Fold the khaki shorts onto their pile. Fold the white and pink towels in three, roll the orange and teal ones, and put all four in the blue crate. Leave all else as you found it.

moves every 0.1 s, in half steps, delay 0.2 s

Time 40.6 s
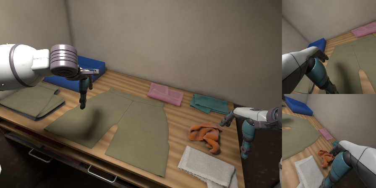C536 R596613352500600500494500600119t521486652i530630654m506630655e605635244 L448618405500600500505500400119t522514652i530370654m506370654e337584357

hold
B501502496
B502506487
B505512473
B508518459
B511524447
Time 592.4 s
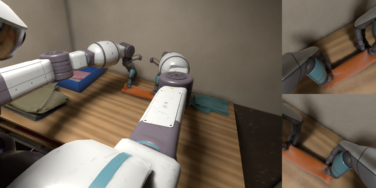C536 R539659483476587457525548584006t522539654i530566654m506565655e537580372 L497659496493587451468452418007t522462654i529433654m505435654e418588415

R500500500504498499500t499487499i500525501m500523500 L500500500506500498500t499513499i500478500m500480500e481496504
R500502507504500499500t499484499i500522499m501517498 L503502508504500499500t499515500i500479500m500482499e497494502
R501502512506498498500t500490500i500511499m500512499 L504502512506502498500t499510500i500489500m500486500e498498501
R504504509511498495500m500505500 L503504510509502496500t500503500i500497500m500493500e484504502
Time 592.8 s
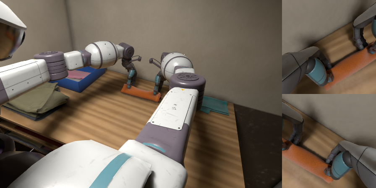C536 R539658481478589460525545586018t522537653i530576655m505576655e545578368 L497659495492589455467455417019t522464653i530423655m505426654e412588416

R504500509514498492500i500499500 L504498509514504495500
R502498506515496494500t500501500 L502498506517504496500
R500498507515496494500e533486484 L503500505517504496500
R503498508514498495500 L503500508514502495500
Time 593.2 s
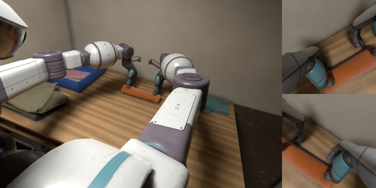C536 R540659484481592465525539588047t521524653i530592654m506591654e549577366 L497659497493591460465460415046t521476653i530408655m506409654e409588416

R504500509512498496500 L504500509511502495500
R504504509510498497500 L504502509511502495500
R504502509509498496500 L504502509510502497500
R501498509509498496500 L503500510509502499500
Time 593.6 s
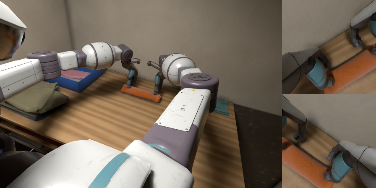C536 R540658486486596475524528593045t521525653i530590654m506591655e555575363 L498659499496596471462472412046t521475653i530409655m506409654e404589416

R501500509508498497500 L504500509508502497500
R504502509508498497500 L503502510508502497500
R503502510508500497500 L504502509508500497500
R504500509506500498500 L503500508506500498500
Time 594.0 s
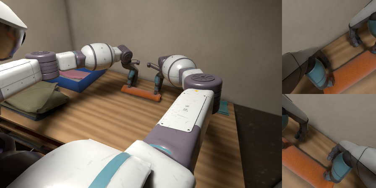C536 R541658488489598481524521595045t521525653i530590654m506591655e557575362 L499659502497597478460479411046t521475653i530409655m506409654e402590416

R505500507504500499500 L503500508
R502502506 L502502506504502499500
R502502506503498498500 L503502505
L500502503502500499500
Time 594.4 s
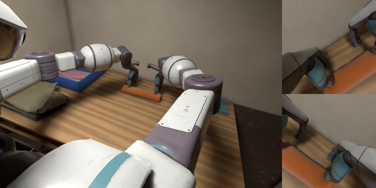C536 R542659490490598485524517596045t521525653i530590654m506591655e557575362 L500659504498598482459483410046t521475653i530409655m506409654e401590416

hold
hold
hold
R501496502t500498500i500502500m500502500 L501496502502500499500t500501500i500499500m500498500
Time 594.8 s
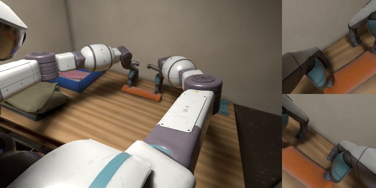C536 R542659491491599486523515596045t521525653i530590654m506591655e557576362 L500659504499599484459484410046t521475653i530409655m506409654e401591416

R501492504504500499500t500494500i500506500m500505500 L502492503504502499500t500505500i500495500m500495500
R501484504509500496500t500491500i500509500m500508500 L501484504508502497500t500510500i500492500m500492500
R502480503511498495500t500489500i500511500m500510500 L501480504511502495500t500512500i500489500m500490500
R502478503512498496500t500488500i500511500m500511500 L500478503512502496500t500511500i500489500m500489500
R500482500512496499500t500488500i500511500m500511500e524482485 L500480497513500498500t500511500i500489500m500489500e475488503
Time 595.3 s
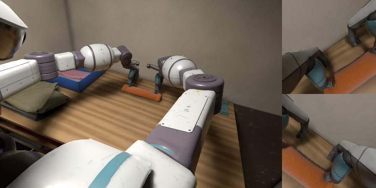C536 R542657492492599489523512597055t521521653i530596654m506596655e558575361 L500658505500599486458487410054t521479653i530405655m506404654e400590416

R502488489510494500500t500490500i500510500m500510500 L499486491513494501500t500509500i500490500m500490500
R503488480508492501500 L495488486511486505500
R505492472507490503500 L495490479510482507500
R506492467505490504500 L494490475510480510500
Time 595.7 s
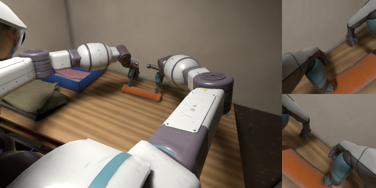C536 R543653492494600497520504598082t521507653i530609655m506609655e564571358 L500654505501600496459497409081t521493653i530391655m506391654e394588417

R505494462505492504500 L492494474507480510500t500501500
R501496463507492503500 L493496473507482510500
R496500466507494503500 L492500474509488506500
R492504471507498503500e528492473 L493502476510496503500
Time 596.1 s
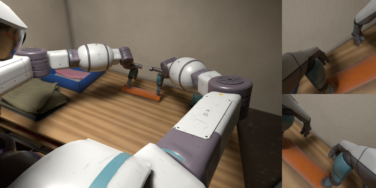C536 R544652485493600502514499599088t521504653i530612655m506612655e573569351 L499652500496600502472501404087t521496653i530388655m506388654e392587417

R491508477506500501500 L490510483506498501500
R492510481506500501500 L495512486504500499500
R495512486504500499500 L496514491504500499500
R499510491 L498508494
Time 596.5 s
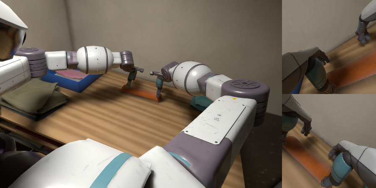C536 R543652480492599506511494599088t521504653i530612655m506612655e579568345 L497652496493599508477506403088t521497653i530388655m506388654e389587417

hold
hold
hold
R500504500 L500504500e500494500
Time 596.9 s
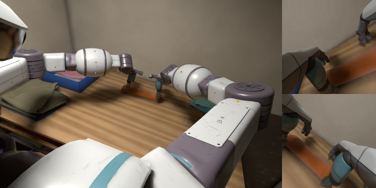C536 R542654477493599509511492599088t521504653i530612655m506612655e581569343 L496654494493599510477509403088t521497653i530388655m506388654e387589417

R500506500 L500508500
R500514500 L500512500
R500520500 L500520500
R500526500 L500524500
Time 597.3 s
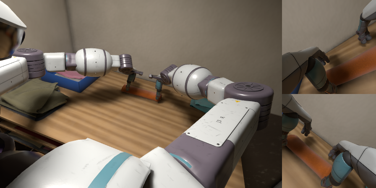C536 R542654477493599509511492599088t521504653i530612655m506612655e581569343 L496655494493599510477508403088t521497653i530388655m506388654e388588417

R498524501 L500526500498500501500
R500524500498500501500 L500526500
R500520500 L500522500
R500514500 L498514501499500498500
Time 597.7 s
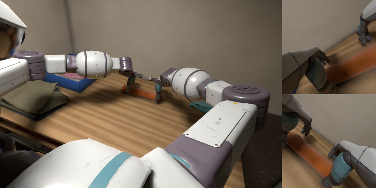C536 R542659477492599509511492599088t521504653i530612655m506612655e580572343 L496659494493599510477508403088t521497653i530388655m506388654e388590416

R498510501 L500508500
L500504500
L500502500
hold
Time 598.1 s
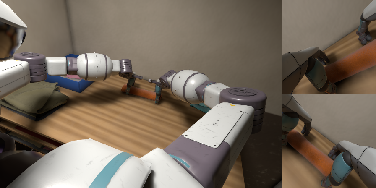C536 R542662477492599508511493599088t521504653i530612654m506612655e580574344 L496663494493599509477507403088t521497653i530388655m506388654e389592416

hold
Rt500504500i500496500m500497500 Lt500496500i500503500m500504500
Rt500508500i500492500m500493500 Lt500492500i500506500m500507500
Rt500511500i500490500m500490500 Lt500489500i500510500m500510500
Rt500512500i500489500m500489500 Lt500488500i500511500m500511500
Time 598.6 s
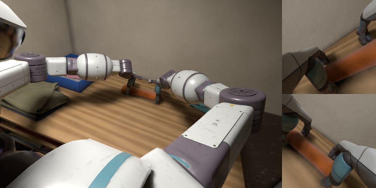C536 R542663478492599508511493599087t521505653i530612654m506612655e579574344 L496663494493599509477507403087t521496653i530388655m506389654e389592416

Rt500511500i500489500m500489500 Lt500489500i500511500m500511500
Rt500510500i500489500m500489500 Lt500490500i500511500m500511500
Rt500509500i500489500m500488500 Lt500491500i500511500m500511500
Rt500509500i500488500m500488500 Lt500491500i500512500m500512500
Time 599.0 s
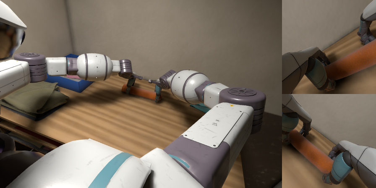C536 R542663478492599508511493599058t521519653i530597655m506598655e579574344 L496663494493599509477507403058t521482653i530402655m506403654e389592416

Rt500509500i500488500m500488500 Lt500491500i500511500m500512500
Rt500510500i500488500m500489500 Lt500491500i500511500m500512500
Rt500510500i500495500m500494500 Lt500490500i500506500m500505500
Rt500510500i500494500m500494500 Lt500489500i500507500m500505500
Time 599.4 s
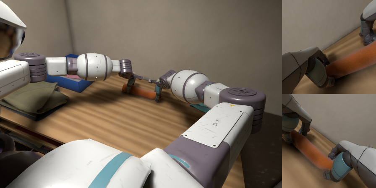C536 R542662478492599508511493599034t521529653i530583655m506583655e579574344 L496663494493599509477507403035t521472653i530416655m506417655e389592416

Rt500502499i500496499m500497499 Lt500498499i500504499m500502499
Rt500505498i500492498m500494498 Lt501495498i500508498m500505499
Rt500509497i499489497m500493497 Lt501490497i500510497m500507498
Rm500494499
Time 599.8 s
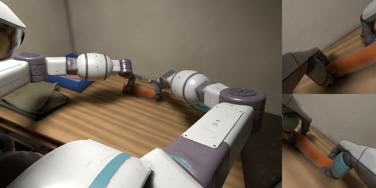C536 R542662477492599508511493599023t522535653i530579655m506578655e579574344 L496663494494599509477507403025t521467654i530422655m506422654e389592416

Li500506499
hold
hold
hold
hold
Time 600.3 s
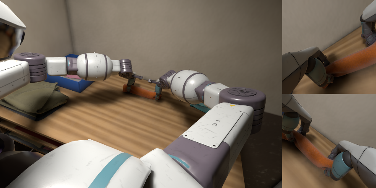C536 R542663477492599508511493599017t522537653i529574654m505574655e579574344 L496663494494599509477507403016t521464653i530427654m505426654e389592416

Lt501491498
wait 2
R500498500 L498502501
Li500504499
L498500501
R501498502
L500500503
R500496500 L500500503
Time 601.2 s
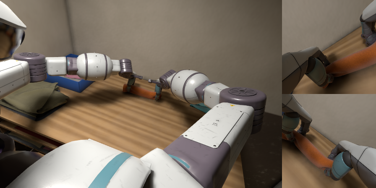C536 R542662477492599508511493599017t522537653i529574654m505574655e580574344 L496662494494599509477507403016t521463653i530427654m505426654e389592416

hold
R502498499 L500498500
R503498500
L498498501
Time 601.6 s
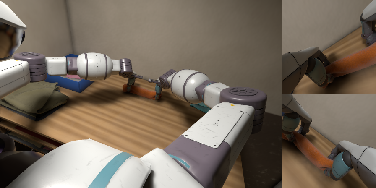C536 R542662477492599508511493599017t522537653i529574654m505574655e580574344 L496662494493599509477507403016t521463653i530427654m505426654e389592416

R500498500
R500498500e498490504 L498498501
Re498490504 L500498500
R500498500
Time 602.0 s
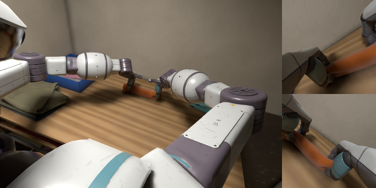C536 R542661477492599508511493599017t522537653i529574654m505574655e580574344 L496662494493599509477507403015t521463652i530427654m505426654e389592416

R499500498 L500500500
L500498500
R500496500 L500496500
L500498500
